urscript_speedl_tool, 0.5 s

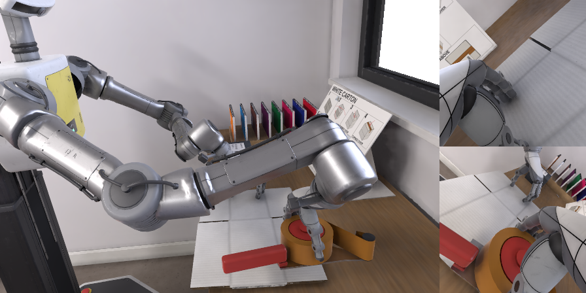R 138 457 563, 0 100 0, -22 0 98, 102, tips 9 -7 133, 26 112 134, 7 111 136, -11 109 132. L 32 540 894, 1 100 0, -99 1 14, 69, tips 12 -8 134, 23 -92 135, 6 -94 135, -11 -95 131. Base. Camera 1365, -3 38 92, 100 9 0

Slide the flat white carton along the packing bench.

speedl(in_tool([0.000, 0.000, 0.000, 0.00, 0.00, 0.00]), a=5) # right
rq_move(42) # right
set_thumb([0.000, 0.000, 0.000]) # right
set_index([0.000, 0.000, 0.000]) # right
set_middle([0.000, 0.000, 0.000]) # right
set_ring([0.000, 0.000, 0.000]) # right
speedl(in_tool([0.074, -0.015, 0.002, 0.00, 0.00, 0.00]), a=5) # left
rq_move(84) # left
set_thumb([0.000, 0.000, 0.000]) # left
set_index([0.003, -0.001, 0.003]) # left
set_middle([0.000, 0.000, 0.000]) # left
set_ring([0.000, 0.000, 0.000]) # left
set_base([0.000, 0.000, 0.000])
